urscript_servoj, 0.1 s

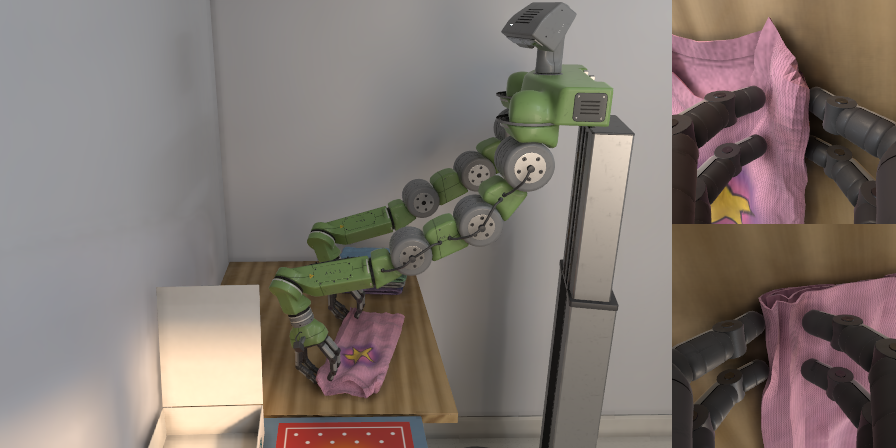R joints -18 46 6 24 148 116 -21, 531 -23 24, -34 0 -94, -94 0 34, 23, tips 18 -19 147, 18 20 147, -18 19 147, -18 -19 147. L joints 12 35 17 28 38 -123 -150, 528 315 25, -34 0 -94, 94 0 -34, 23, tips 19 20 147, 18 -20 147, -18 -19 147, -18 20 147. Torso joints 781. Base. Camera 169 1644 910, 22 -92 -33, -97 -23 -1
servoj([-0.3141, 0.7959, 0.1013, 0.4232, 2.5759, 2.0239, -0.3735]) # right
rq_move(209) # right
set_thumb([0.018, -0.019, 0.147]) # right
set_index([0.018, 0.020, 0.147]) # right
set_middle([-0.018, 0.019, 0.147]) # right
set_ring([-0.018, -0.019, 0.147]) # right
servoj([0.2156, 0.6053, 0.2956, 0.4919, 0.6714, -2.1499, -2.6129]) # left
rq_move(208) # left
set_thumb([0.019, 0.020, 0.147]) # left
set_index([0.018, -0.020, 0.147]) # left
set_middle([-0.018, -0.019, 0.147]) # left
set_ring([-0.018, 0.020, 0.147]) # left
set_torso([0.781])
set_base([0.000, 0.000, 0.0000])

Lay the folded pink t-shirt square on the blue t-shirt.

servoj([-0.3169, 0.7827, 0.1172, 0.4314, 2.5650, 2.0326, -0.3734]) # right
rq_move(200) # right
set_thumb([0.018, -0.022, 0.147]) # right
set_index([0.018, 0.023, 0.147]) # right
set_middle([-0.018, 0.022, 0.147]) # right
set_ring([-0.018, -0.022, 0.147]) # right
servoj([0.2180, 0.5958, 0.3091, 0.4982, 0.6810, -2.1572, -2.6120]) # left
rq_move(198) # left
set_thumb([0.019, 0.023, 0.147]) # left
set_index([0.018, -0.023, 0.147]) # left
set_middle([-0.018, -0.023, 0.147]) # left
set_ring([-0.018, 0.023, 0.147]) # left
set_base([0.000, 0.000, -0.0001])
